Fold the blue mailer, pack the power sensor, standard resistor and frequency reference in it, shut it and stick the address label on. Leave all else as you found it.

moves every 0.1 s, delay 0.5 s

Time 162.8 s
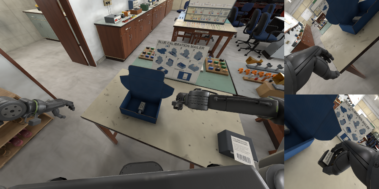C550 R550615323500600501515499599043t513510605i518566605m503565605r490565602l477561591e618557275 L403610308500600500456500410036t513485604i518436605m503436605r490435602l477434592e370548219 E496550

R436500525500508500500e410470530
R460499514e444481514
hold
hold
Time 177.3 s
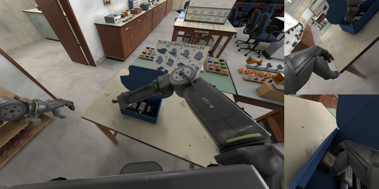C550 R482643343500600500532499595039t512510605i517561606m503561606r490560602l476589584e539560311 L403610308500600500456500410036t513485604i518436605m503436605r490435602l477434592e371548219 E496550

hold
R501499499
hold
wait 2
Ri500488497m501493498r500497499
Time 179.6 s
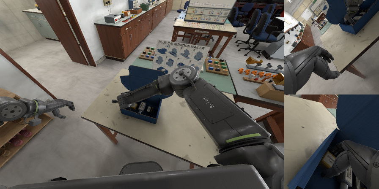C550 R482642342501600500532499595066t512500605i517578605m503578605r489578602l476600576e539559311 L403610308500600500456500410036t513485604i518436605m503436605r490435602l477434592e371548219 E496550

R511444495500497500500l500496503e514451495
R523455490499494500500e524453493
R538468485499491500500l500496503e536459492
R553481480499487500500l500496503e551466490
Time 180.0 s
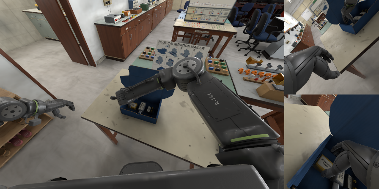C550 R482632342500600501532499595065t512501605i517578605m504578605r489578602l476596580e540552311 L403610308500600500456500410036t513485604i518436605m503436605r490435602l477434592e371548218 E496550

R564491476500484499500l500496503e566478489
R571496473500482499500l500496503e578489485
R573499471499481499500l500496502e585498479
R573500471499481500500l501496502e596514469
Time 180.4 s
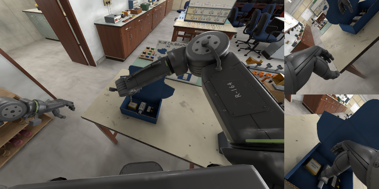C550 R487614341500600501528499596065t512501605i517578605m504578605r489578602l476591583e545534310 L403610308500600500456500410036t513485604i518436605m503436605r490435602l477434592e371548219 E496550

R572500472499481500500l501497502e605532456
R573500474499481500500l501497502e607547438
R573500476499481500500l500497502e601553419
R574500478500481500500l500496502e584555403
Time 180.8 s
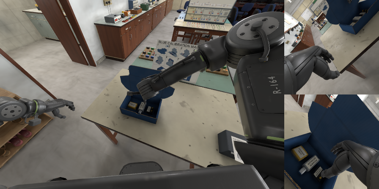C550 R508610333500600501509499600065t512501605i517578605m504578605r489578602l476587587e565524306 L403610308500600500456500410036t513485604i518436605m503436605r490435602l477434592e371548219 E496550

R574500480500481499500e567552393
R576500486500481499500e545542394
R576500493500481499500
R576500502501481500500
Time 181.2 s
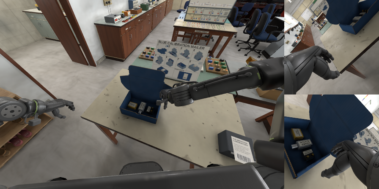C550 R532610324500600500486500599065t512501605i517578605m504578605r489578602l477582589e600532292 L403610308500600500456500410036t513485604i518436605m503436605r490435602l477434592e370548218 E496550

R576500508501481500500
R560499508501485500500
R536499505501491499500
hold
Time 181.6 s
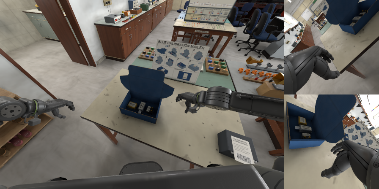C550 R557610319500600499464500593065t512501605i517578605m504578605r489578602l477579590e625550258 L403609308500600500456500410036t513485604i518436605m503436605r490435602l477434592e370548219 E496550

hold
hold
hold
hold
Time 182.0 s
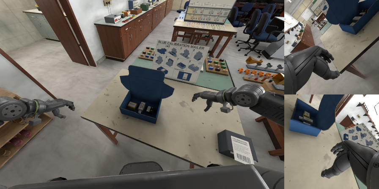C550 R581610321499600500446499584065t512501605i517578605m504578605r489578602l477579590e628556237 L403610308500600500456500410036t513485604i518436605m503436605r490435602l477434592e370548219 E496550

hold
B498503495
B492513483
B484526466
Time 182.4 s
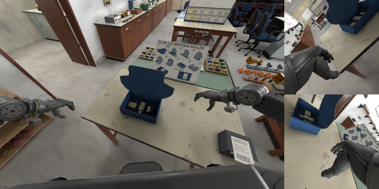C550 R583610321500600501444500583065t512501605i517578605m504578605r489578602l477579590e628557236 L403610308500600500456500410036t513485604i518436605m503436605r490435602l477434592e370548219 E496550

B478537451
B474546440
B471551433
B470552431
B472550434
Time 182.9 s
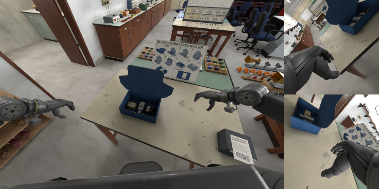C550 R582611321500600500444500583065t512501605i517578605m504578605r489578602l477579590e627556235 L402610308500600500456500410036t513485604i518436605m503436605r490435602l477434592e369548218 E496550

B475544441
B480534453
B486522469
B494510486
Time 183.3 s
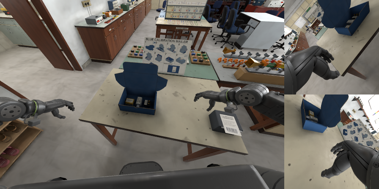C550 R582610321500600501444500583065t512501605i517578605m504578605r489578602l477579590e628557236 L402610308500600500456500410036t513485604i518436605m503436605r490435602l477434592e370548219 E496550

R504502502
hold
hold
hold
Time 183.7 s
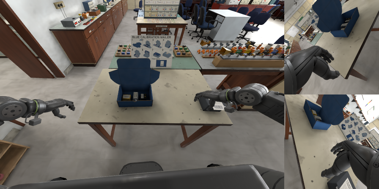C550 R583610321501600501444500583065t512501605i517578605m504578605r489578602l477579590e629557237 L403610309500600500456500410036t513485604i518436605m503436605r490435602l477434592e371548220 E496550

hold
hold
hold
hold
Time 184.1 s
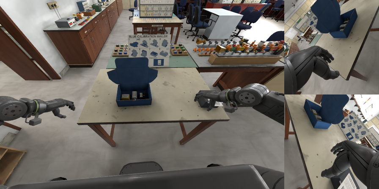C550 R583610321500600500445500583065t512501605i517578605m504578605r489578602l477579590e628557235 L403610308500600500456500410036t513485604i518436605m503436605r490435602l477434592e370548219 E496550

hold
hold
hold
R481484509503503503500t500504500i500494500m500495500r500496500l500496502 L509485516500498500500t500506500i500495500m500494500r500495500l500495500
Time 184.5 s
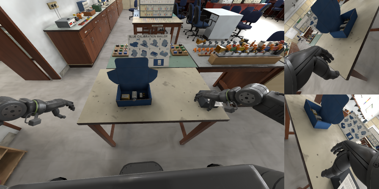C550 R582610321501600501444500583065t512501605i517578605m504578605r489578602l477579590e628557236 L403610308500600500456500410036t513485604i518436605m503436605r490435602l477434592e370548219 E496550

R462469520505506507500 L519472533500496500500
R447457528507508510500t500504500i500494500m500495500r500495500l500496501 L526461547500495500500i500495500r500495500
R442455530507509511500t500504500i500496500m500495500r500495500l500496500 L528459551500495500500l500498500
R442454530508509511500t500504500 L529458551501495500500
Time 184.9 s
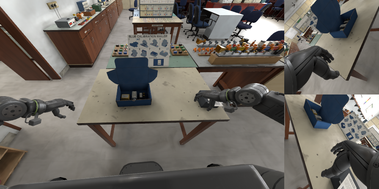C550 R582610321500600500444500583065t512501605i517578605m504578605r489578602l477579590e628557236 L403610308500600500456500410036t513485604i518436605m503436605r490435602l477434592e370548219 E496550

R442453528508509511500t500504500l500498500 L529457550501495500500
R442453528508509511500t501505500i500496500 L529458549501495500500
R442454528508509512500t500501500i500499500e480473551 L530461549501495500500e520500564
R443456530508509512500t500501500 L531467550501495500500
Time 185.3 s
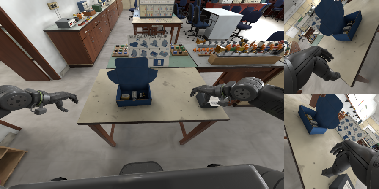C550 R572602327495600505449493586056t512504605i517572605m504573605r490574602l477575592e628554243 L408603317500600500459500409046t513490604i518431605m503431605r489431602l477429592e369551229 E496550

R444458531508509511500i500502500 L532474550501495500500
R446464534507508510500 L533482549501496500500
R448471538507508510500 L534489549501496500500
R450481542507507509500 L534494549501497501500e537489549
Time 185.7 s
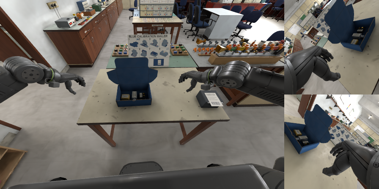C550 R552586337484598515461480590049t512508605i517569605m504570605r490570602l477572592e624547259 L417588335500600500465500406048t513491604i518431605m503430605r489430602l477428592e372555249 E496550

R453488546506507508500e456494545 L535498550501497501500e540486545
R455493549506506508500e452497543 L534499550501497501500
R456495550506506507500 L532500547501497500500
R456496551506506507500 L523500532
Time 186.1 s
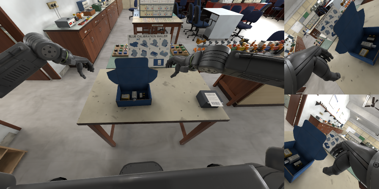C550 R532572349474593525473468591048t513509605i517569605m504570605r490570602l477572592e615538277 L428578352501600499470500404048t513491604i518431605m503430605r489430602l477428592e381555269 E496550

R459497548505506507500
R471498533
R485499516
R497500504502502501500 L499500498
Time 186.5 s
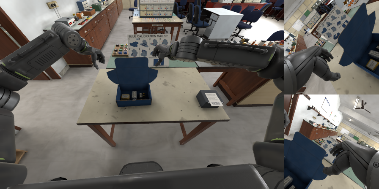C550 R515566364467588533484460590048t513509605i517570605m504569605r490570602l477572592e600535292 L440577370500600499474499403048t513491604i518431605m503430605r489430602l477428592e395550285 E496550

hold
hold
R502500500500500500500
hold
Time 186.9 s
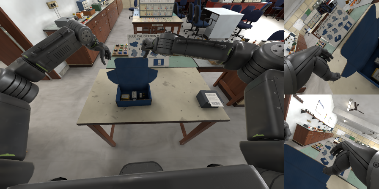C550 R500565380463584540492455589048t513509605i517570605m504569605r490570602l477572592e584537303 L446577378500600499476499403048t513491604i518431605m503430605r489430602l477428592e403549291 E496550

hold
hold
hold
hold
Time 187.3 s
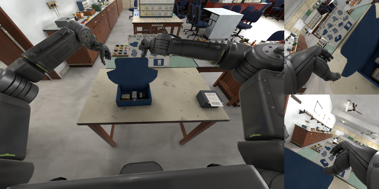C550 R499565382463583542494453588048t513509605i517570605m504569605r490570602l477572592e583538304 L446577378500600500476500403048t513491604i518431605m503430605r489430602l477428592e403550292 E496550

R501499498 L501499498
R501498498
hold
hold
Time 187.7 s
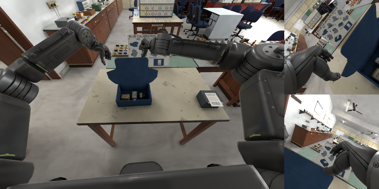C550 R500565382463583541494453588048t513509605i517570605m504569605r490570602l477572592e583538304 L446577378500600500476500403048t513491604i518431605m503430605r489430602l477428592e403550292 E496550

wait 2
R500510499t500505500i500495500m500495500r500495500l500495500
R500520499
R500527498i500495500m500495500r500495500l500495500e500513502
R501529498t500504500i500495500m500495500r500495500l500495500
R500529498499500500500t500504500i500495500m500495500r500495500l500495500
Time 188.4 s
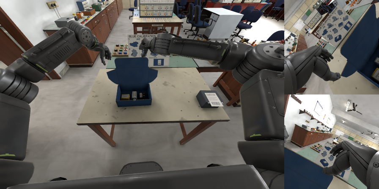C550 R500564382463583541494453588048t513509605i517570605m504569605r490570602l477572592e583538304 L446577378500600500476500403048t513491604i518431605m503430605r489430602l477428592e403550292 E496550

R500528498t500504500m500495500r500495500l500495500
R500519498t500504500i500496500m500495500r500495500l500495500
Rt500505500i500496500m500495500r500495500l500495500
Rt500505500i500496500m500495500r500494500l500495500
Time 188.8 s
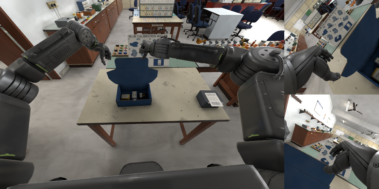C550 R500568382463583541494453588040t513513605i517566605m504565605r490566602l477567592e583541304 L446577378500600500476500403048t513491604i518431605m503430605r489430602l477428592e403550292 E496550

R500500499t500505500i500496500m500495500r500494500l500495500
Rt500505500i500496500m500495500r500494500l500495500
Rt500505500i500496500m500495500r500494500l500495500
Rt500505500i500496500m500495500r500494500l500495500 L500499499
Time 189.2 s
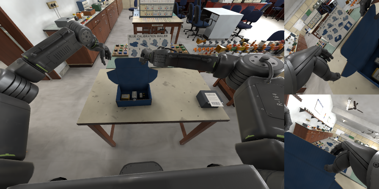C550 R500579382463584541494454589030t513518605i517560605m504559605r490560602l477561592e583546305 L446577378500600500476500403048t513491604i518431605m503430605r489430602l477428592e403550292 E496550

R501499498501500500500t500506500i500496500m500495500r500494500l500495500
R501500494508500500500t500506500i500496500m500495500r500494500l500495500
R501502490515500501500t500506500i500495500m500495500r500494500l500495500
R501503487521500502500t500506500i500495500m500495500l501495500
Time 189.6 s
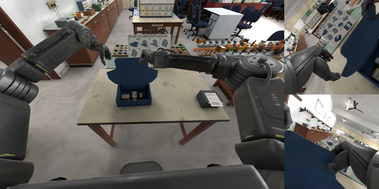C550 R500580382463584541494454589019t513523605i517555605m504553605r490553602l477555592e583546305 L446577378500600500476500403048t513491604i518431605m503430605r489430602l477428592e403550292 E496550

R501503486523500502500t500502499i500499500m499500500e509529495
R501504487524500502500t500510496i500496498m500499499r500499499
R501506489524500502500t501518492i500491496m500497497
R501507490524500502500t502522490i500488495m500496497
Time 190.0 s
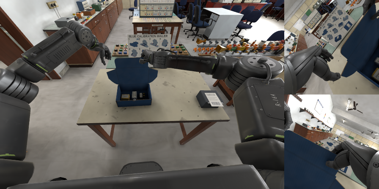C550 R500580382463583542494452588007t513530605i517551605m504547605r490546603l476549592e583547305 L446577378500600500476500403048t513491604i518431605m503430605r489430602l477428592e403550292 E496550

R501507490524500502500t501521491r501497499
R501508491525500502500l500498499e497531495
R501509492525500502500t500519492i499491497e494529496
R500510493525500502500e492528496
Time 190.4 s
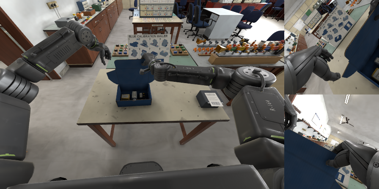C550 R500580378462569562495432573004t513531605i517550606m503545605r489542603l477545592e587556303 L446577378500600500476500403048t513491604i518431605m503430605r489430602l477428592e403550292 E496550

R500510493524500502500e490525497 L503499499
R501511493524500502500e488523498 L518500500
R501511494524500502500e484521500 L534501501
R501512495525500503500e482523499 L547501501
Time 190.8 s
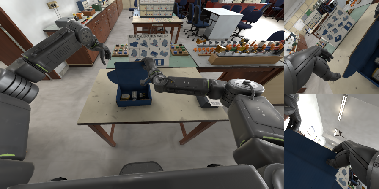C550 R500582376461549578496414552000t514533604i518548604m503544604r490542602l477545592e588567301 L446577378500600500476500403048t513491604i518431605m503430605r489430602l477428592e403550292 E496550

R500512496525500503500e479528497 L550502501
R500512496525500502500e478533494 L547504500
R500512496523500502500e477532493 L541508499
R500509497516500501500e482523495 L533513498
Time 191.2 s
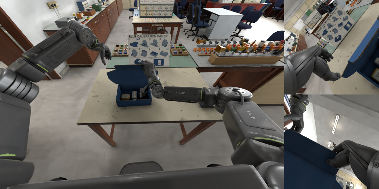C550 R500584374460525588498403526000t514534604i518548604m503544604r490542602l476545592e586575300 L447577378500600500476500403048t513491604i518431605m503430605r489430602l477428592e404550293 E496550

L525516496
R500502499503500501500 L515513496
Rt500517492m501495498r500496498l502497499
hold
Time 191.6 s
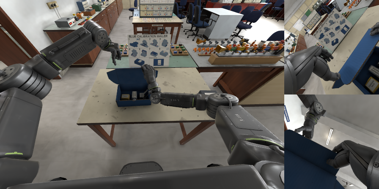C550 R500586372459497591500400497000t514534604i518548604m503544604r490543603l476545592e580584299 L463578379500600500476500403048t513491604i518431605m503430605r489430602l477428592e413549297 E496550

hold
hold
hold
hold
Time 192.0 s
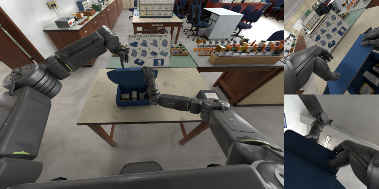C550 R500588371459485590500401483000t513534604i518548604m503545604r490543603l476545592e576589298 L473583378500600500476500403048t513491604i518431605m503430605r489430602l477428592e417551299 E496550

L499500500
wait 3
R500499499500500500500
hold
hold
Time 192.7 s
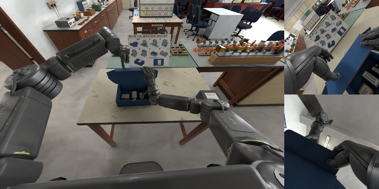C550 R500588371459484590501401483000t513534604i518547604m503544605r489543602l477545592e576589298 L473583378500600500476500403048t513491604i518431605m503430605r489430602l477428592e418551300 E496550

hold
R500499499500500500500
hold
hold
hold
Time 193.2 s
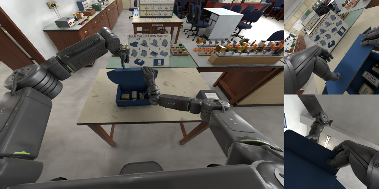C550 R500588371459485590500401483000t513534604i518547604m503544605r489542602l477545592e576589297 L473583378500600500476500403048t513491604i518431605m503430605r489430602l477428592e418551299 E496550

Rt500516493i499493498r501496498l501498499
Rt500508497i500497499m500498499r501498499l500499500 L500503496
R500500499499500501500t500499500i501500500m500501500r500501500l500501500 L500505494
R500499498493501501500i500501500e504504496 L500505494
R500499498486501500500t500499500i500502500m500502500r500502500l500502500e511506491
R501497497481501500500t500498500i500503500m500502500r500502500l500502500 L500503498
R501495495480500499500t500497500i500504500m500504500r500504500l501503500
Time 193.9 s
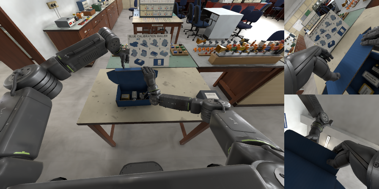C550 R500588371459485590500401484000t513534604i518547604m503544605r489542602l477545592e576589297 L473583378500600500476500403048t513491604i518431605m503430605r489430602l477428592e418551299 E496550

R504493487483500499500t499489500i500510500m500511500r500509500l500513500
R507491479486500499500t499483500i500515501m500512500r500519500l500516500 Lt500501501
R510490472489500499500t499479500i500519501m500516501r500522500l500520500
R513490471490499500500t500485500m500515500l500514500 L500502498
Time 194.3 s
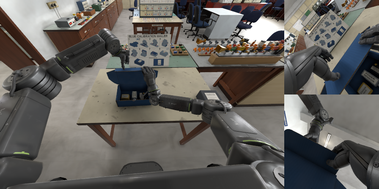C550 R500588371460492591500400491003t514532604i518549605m503546605r489544603l477546592e578590296 L473584377500600500476500403047t512490604i518431605m503430605r489430602l477428592e417552299 E496550

R519494478489498506500t500492500i500506500m500511500l500509500 L500508496
R525498488486498514500 L500515495
R531504497483497520500i500499500 L500520496
R534507503481497523500e522494485 L500523499500502500500t500500499
